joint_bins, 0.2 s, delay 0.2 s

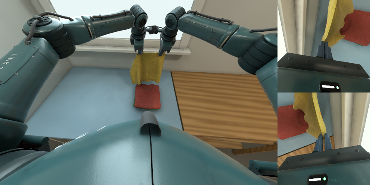R joints 93 17 -89 64 77 -73 -45, 659 -80 318, 42 9 -90, 90 5 43, 7. L joints 97 11 -94 61 78 -74 -35, 653 48 321, 43 -2 -90, -90 -4 -43, 2. Torso joints 494. Base. Head 5 52. Camera 104 7 615, 61 5 -79, 9 -100 0

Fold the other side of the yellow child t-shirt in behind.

128 128 128 128 128 128 128 18 128 127 128 127 128 128 127 0 128 128 128 128 128 128
